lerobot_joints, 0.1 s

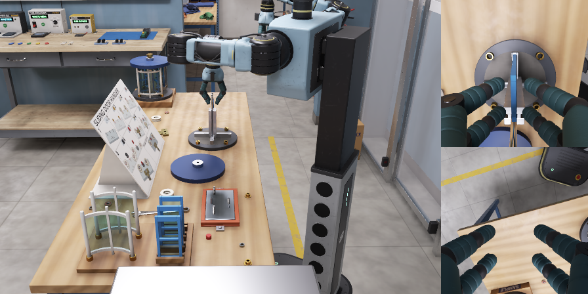R joints 100 92 -80 116 -81 106 100, 366 -410 321, 2 2 -100, -26 96 1, 40, tips 19 -28 131, 19 28 131, -19 28 131, -19 -29 131. L joints 89 9 -99 92 -92 81 -69, 416 -43 160, 1 1 -100, -89 -47 -2, 20, tips 19 18 131, 19 -18 131, -19 -18 131, -19 17 131. Torso joints 810. Base. Camera -458 1372 755, 46 -77 -44, -86 -51 -1
{"right_j1.pos": 99.9, "right_j2.pos": 92.0, "right_j3.pos": -80.2, "right_j4.pos": 116.4, "right_j5.pos": -81.1, "right_j6.pos": 106.4, "right_j7.pos": 100.4, "right_grip.pos": 36, "right_thumb_x.pos": 18.6, "right_thumb_y.pos": -27.9, "right_thumb_z.pos": 130.8, "right_index_x.pos": 18.6, "right_index_y.pos": 28.4, "right_index_z.pos": 130.6, "right_middle_x.pos": -18.6, "right_middle_y.pos": 28.2, "right_middle_z.pos": 130.9, "right_ring_x.pos": -18.6, "right_ring_y.pos": -28.7, "right_ring_z.pos": 131.0, "left_j1.pos": 89.3, "left_j2.pos": 9.1, "left_j3.pos": -99.2, "left_j4.pos": 91.8, "left_j5.pos": -92.0, "left_j6.pos": 80.9, "left_j7.pos": -69.2, "left_grip.pos": 18, "left_thumb_x.pos": 18.6, "left_thumb_y.pos": 17.8, "left_thumb_z.pos": 131.1, "left_index_x.pos": 18.6, "left_index_y.pos": -18.2, "left_index_z.pos": 131.3, "left_middle_x.pos": -18.6, "left_middle_y.pos": -17.6, "left_middle_z.pos": 131.3, "left_ring_x.pos": -18.6, "left_ring_y.pos": 17.0, "left_ring_z.pos": 131.0, "t1.pos": 810.4, "forward.pos": 0.0, "left.pos": 0.0, "turn_left.pos": 0.0}

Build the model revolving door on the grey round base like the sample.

{"right_j1.pos": 99.9, "right_j2.pos": 92.0, "right_j3.pos": -80.1, "right_j4.pos": 116.4, "right_j5.pos": -81.0, "right_j6.pos": 106.4, "right_j7.pos": 100.5, "right_grip.pos": 36, "right_thumb_x.pos": 18.7, "right_thumb_y.pos": -28.3, "right_thumb_z.pos": 131.0, "right_index_x.pos": 18.6, "right_index_y.pos": 29.2, "right_index_z.pos": 130.6, "right_middle_x.pos": -18.6, "right_middle_y.pos": 28.7, "right_middle_z.pos": 131.0, "right_ring_x.pos": -18.6, "right_ring_y.pos": -28.7, "right_ring_z.pos": 131.0, "left_j1.pos": 93.9, "left_j2.pos": 12.4, "left_j3.pos": -95.0, "left_j4.pos": 95.8, "left_j5.pos": -87.5, "left_j6.pos": 85.8, "left_j7.pos": -67.6, "left_grip.pos": 27, "left_thumb_x.pos": 18.6, "left_thumb_y.pos": 23.3, "left_thumb_z.pos": 131.0, "left_index_x.pos": 18.6, "left_index_y.pos": -23.7, "left_index_z.pos": 131.1, "left_middle_x.pos": -18.6, "left_middle_y.pos": -23.4, "left_middle_z.pos": 131.2, "left_ring_x.pos": -18.6, "left_ring_y.pos": 23.0, "left_ring_z.pos": 130.9, "t1.pos": 810.5, "forward.pos": -0.2, "left.pos": 0.1, "turn_left.pos": 0.0}
